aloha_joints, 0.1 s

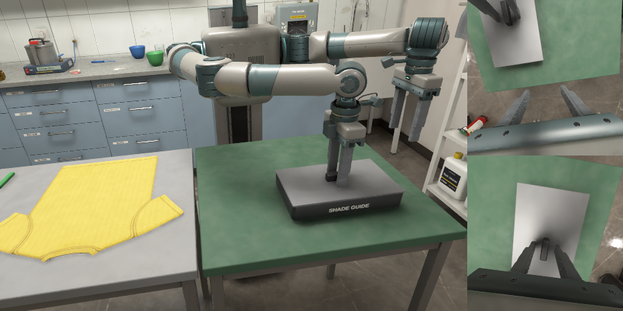R joints 93 -7 -89 55 -88 92 -26, 682 127 68, 0 0 -100, 100 -4 0, 50. L joints 99 53 -85 97 -83 101 -48, 613 356 141, 0 -1 -100, -100 4 0, 80. Torso joints 574. Base. Camera 1315 -240 524, -87 13 -48, 17 98 -5
[1.725, 0.927, -1.490, 1.688, -1.452, 1.758, -0.835, 0.63, 1.628, -0.118, -1.551, 0.963, -1.534, 1.612, -0.453, 0.39, 0.574, 0.000, 0.000, 0.000]

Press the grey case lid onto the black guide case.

[1.726, 0.927, -1.490, 1.689, -1.452, 1.758, -0.834, 0.63, 1.649, -0.119, -1.541, 0.960, -1.522, 1.630, -0.453, 0.39, 0.574, 0.000, 0.000, 0.000]
